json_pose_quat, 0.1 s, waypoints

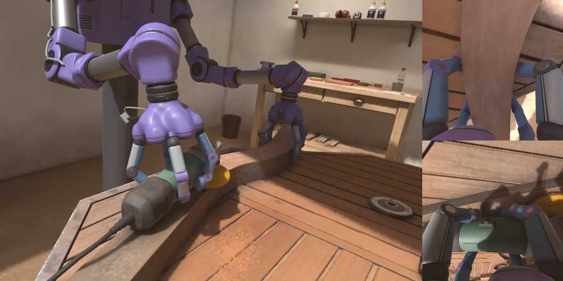R 707 -441 107, 20 9 -98, 63 75 20, 67, tips 0 -45 177, 43 -4 177, -3 41 176, -43 4 176. L 680 179 40, 0 0 -100, -57 -82 0, 116, tips 0 63 178, 74 -2 179, 4 -73 179, -60 5 178. Camera 1076 -898 398, -52 80 -30, 82 57 9
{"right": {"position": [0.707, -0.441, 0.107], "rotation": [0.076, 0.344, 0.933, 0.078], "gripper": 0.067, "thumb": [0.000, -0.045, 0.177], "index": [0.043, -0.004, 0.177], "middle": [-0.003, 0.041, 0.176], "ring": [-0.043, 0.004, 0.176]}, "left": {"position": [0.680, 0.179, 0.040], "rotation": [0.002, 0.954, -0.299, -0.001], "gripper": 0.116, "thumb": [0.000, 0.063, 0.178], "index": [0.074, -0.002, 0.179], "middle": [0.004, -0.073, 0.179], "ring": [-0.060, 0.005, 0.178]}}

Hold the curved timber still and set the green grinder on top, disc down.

{"right": {"position": [0.706, -0.440, 0.103], "rotation": [0.074, 0.341, 0.933, 0.084], "gripper": 0.052, "thumb": [0.000, -0.034, 0.173], "index": [0.028, 0.000, 0.171], "middle": [0.000, 0.028, 0.171], "ring": [-0.028, 0.000, 0.171]}, "left": {"position": [0.680, 0.180, 0.041], "rotation": [0.002, 0.956, -0.292, -0.001], "gripper": 0.102, "thumb": [0.001, 0.043, 0.173], "index": [0.042, 0.018, 0.172], "middle": [-0.018, -0.044, 0.173], "ring": [-0.034, -0.017, 0.170]}}
